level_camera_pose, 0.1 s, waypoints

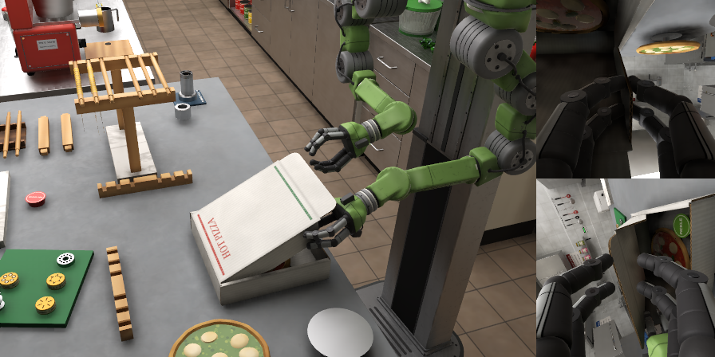R 138 762 1221, -90 31 -31, 36 93 -11, 26, tips 19 -21 147, 18 21 147, -18 21 147, -18 -21 146. L 112 827 976, -84 28 -47, 48 -5 -88, 0, tips 18 7 147, 18 -6 146, -18 -6 146, -18 7 146. Base. Camera 1826, 1 56 83, 100 -2 0
R534690555410531469536593489026t500500500i500500500m500500500r500500500 L528707494416528453548495412000t500500500i500500500m500500500r500500500 B500500500

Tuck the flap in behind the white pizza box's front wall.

R532689551410531469531595507026r500499500 L528707494417528452548496413000t500481490i500522488m500522488r500477487
